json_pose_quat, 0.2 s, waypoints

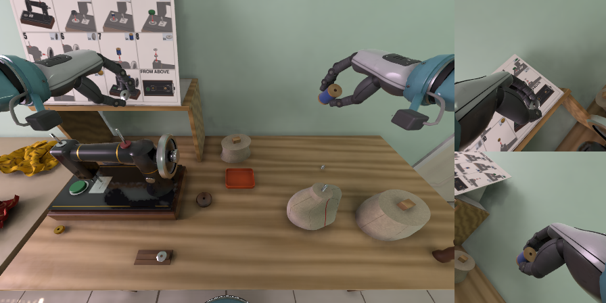R 534 -234 368, 56 18 -81, 77 26 58, 23, tips 14 26 124, 24 64 126, 6 65 126. L 534 235 366, 55 -18 -81, -77 26 -58, 21, tips 15 -28 125, 23 -65 126, 6 -63 125. Base. Head 0 46. Camera 184 0 539, 70 0 -72, 0 -100 0
{"right": {"position": [0.534, -0.234, 0.368], "rotation": [0.181, 0.557, 0.772, 0.248], "gripper": 0.023, "thumb": [0.014, 0.026, 0.124], "index": [0.024, 0.064, 0.126], "middle": [0.006, 0.065, 0.126]}, "left": {"position": [0.534, 0.235, 0.366], "rotation": [0.181, -0.556, 0.773, -0.247], "gripper": 0.021, "thumb": [0.015, -0.028, 0.125], "index": [0.023, -0.065, 0.126], "middle": [0.006, -0.063, 0.125]}, "base": [0.000, 0.000, 0.000], "head": [0.001, 0.799]}

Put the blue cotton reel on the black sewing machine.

{"right": {"gripper": 0.009, "thumb": [0.014, 0.036, 0.122], "index": [0.023, 0.060, 0.124], "middle": [0.007, 0.059, 0.124]}, "left": {"position": [0.534, 0.236, 0.367], "rotation": [0.178, -0.560, 0.771, -0.245], "gripper": 0.019, "thumb": [0.016, -0.030, 0.124], "index": [0.024, -0.064, 0.125], "middle": [0.006, -0.062, 0.125]}, "base": [-0.018, 0.094, 0.000]}
